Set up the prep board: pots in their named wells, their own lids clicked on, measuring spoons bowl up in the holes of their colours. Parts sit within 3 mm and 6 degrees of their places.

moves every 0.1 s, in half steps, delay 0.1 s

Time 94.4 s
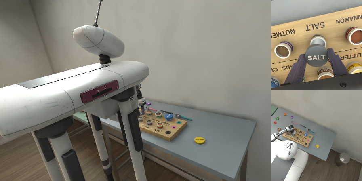C518 R486636528500600501427500568046e401583500

R492506499
hold
hold
hold
R502518501
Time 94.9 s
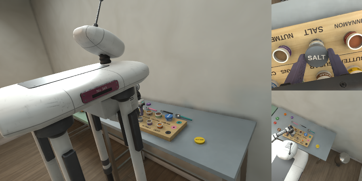C518 R484637528500600501427500568046e399584497

R502534501
R502538501
R502530501
R502524501
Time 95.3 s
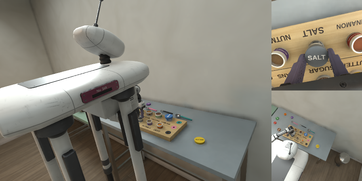C518 R484643528500600500427500568046e399587498

R500522500
R500518500e500504500
R500518500e502500501
hold
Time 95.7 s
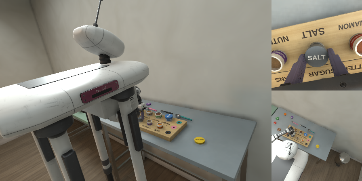C518 R485646528500600501427500568046e399589498

hold
R500510500
R500502500
hold
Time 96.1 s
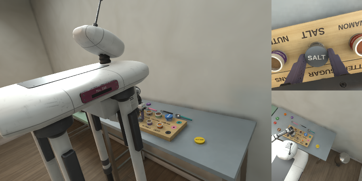C518 R485646528500600501427500568046e399588498

hold
R500500500
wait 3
R500500500500500500517
hold
hold
